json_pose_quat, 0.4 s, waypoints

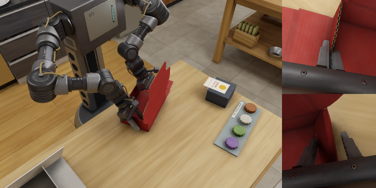R 598 -247 38, 51 16 -84, 29 -96 -1, 51. L 524 -42 18, 49 15 -86, 30 -95 0, 3. Base. Camera 1062 -726 938, -47 50 -73, 76 65 -3
{"right": {"position": [0.598, -0.247, 0.038], "rotation": [0.046, -0.950, -0.139, -0.277], "gripper": 0.051}, "left": {"position": [0.524, -0.042, 0.018], "rotation": [0.040, -0.953, -0.149, -0.261], "gripper": 0.003}, "base": [0.000, 0.000, 0.000]}

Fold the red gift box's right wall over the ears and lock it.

{"right": {"position": [0.601, -0.253, 0.034], "rotation": [0.041, -0.951, -0.140, -0.272], "gripper": 0.011}, "left": {"position": [0.526, -0.043, 0.008], "rotation": [0.038, -0.955, -0.146, -0.255], "gripper": 0.005}}
